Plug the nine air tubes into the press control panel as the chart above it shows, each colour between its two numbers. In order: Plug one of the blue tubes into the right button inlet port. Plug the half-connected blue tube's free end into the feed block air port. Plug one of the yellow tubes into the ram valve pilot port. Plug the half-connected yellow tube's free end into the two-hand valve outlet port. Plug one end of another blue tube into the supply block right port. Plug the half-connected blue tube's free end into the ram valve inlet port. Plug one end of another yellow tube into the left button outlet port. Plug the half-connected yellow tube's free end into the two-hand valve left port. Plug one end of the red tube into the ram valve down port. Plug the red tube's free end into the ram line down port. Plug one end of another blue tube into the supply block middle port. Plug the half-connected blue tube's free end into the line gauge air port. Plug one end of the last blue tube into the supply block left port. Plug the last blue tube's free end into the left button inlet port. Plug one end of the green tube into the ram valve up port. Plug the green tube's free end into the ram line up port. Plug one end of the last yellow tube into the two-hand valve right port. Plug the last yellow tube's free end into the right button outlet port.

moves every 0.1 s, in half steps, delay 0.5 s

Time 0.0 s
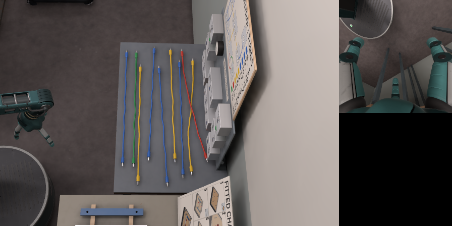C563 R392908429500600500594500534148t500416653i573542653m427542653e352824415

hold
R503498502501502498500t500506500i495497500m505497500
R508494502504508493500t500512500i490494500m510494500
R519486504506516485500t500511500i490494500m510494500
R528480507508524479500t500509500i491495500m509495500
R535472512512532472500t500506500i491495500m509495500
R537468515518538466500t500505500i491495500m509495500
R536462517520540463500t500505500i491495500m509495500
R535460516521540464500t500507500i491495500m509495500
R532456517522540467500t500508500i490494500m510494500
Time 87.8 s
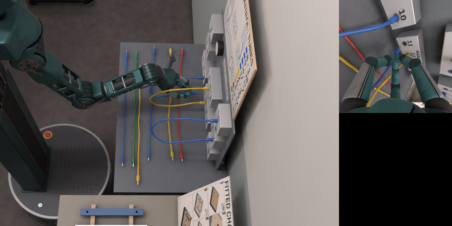C563 R543880468579561492533446422000t500491652i502501651m493504653e443857445

R511510502502504478500
R521504501500502484500m538478462
R530502501
R533502503500500496500
R534496502
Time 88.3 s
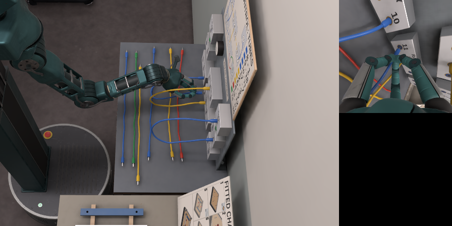C563 R548881468584554490527444422000t500491652i502501651m493504653e442857445

R535498500
R531498500
R526498499
R516498500
R504500498
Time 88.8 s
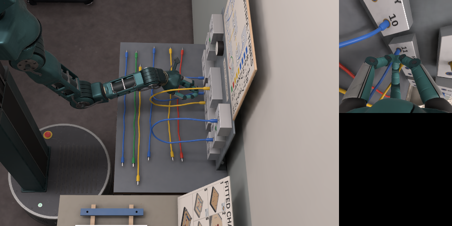C563 R551881468588546489520442421000t500491651i502501650m493504653e441857446

R494502499
R489500498
R491500499
Rt500526483i471483473m533481470
Rt500525483i472484474m533481471
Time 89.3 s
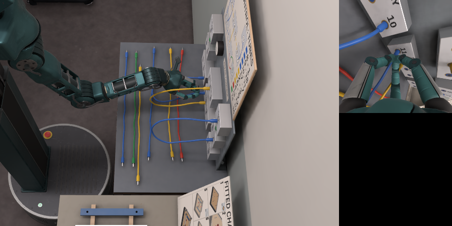C563 R552881468588546489520442421000t500491651i501501650m493504653e442857446

Rt500528480i469482469m535480466
Rt500529479i468481467m536479464
R498502499t500521486i477487479m528484476
Rt500504496i497498495m508495492
R498502499t500492500i512507501m493504499
R500502500t500490501i514508502m491505500
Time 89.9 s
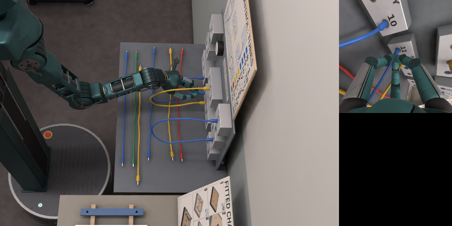C563 R551881468589544489519442421000t500491652i502501650m493504653e440858445

R497498501t500490502i512507503m491505501
R495490501t500495501
R490480506499496502500t500499501m499501501
R488472512499490502500t500501500
R488464523500480504500
R487460537499470506500
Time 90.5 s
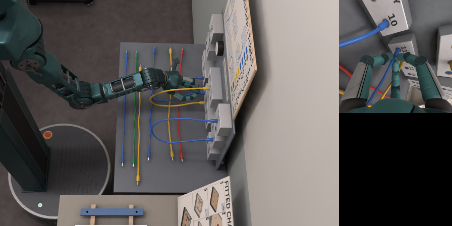C563 R551881468589545489520442421018t500482652i514508652m485509652e440858445

R487468553499460509500
R486482564498454511500
R483496571500450512500
R479510578502450513500
R475522578502450513500
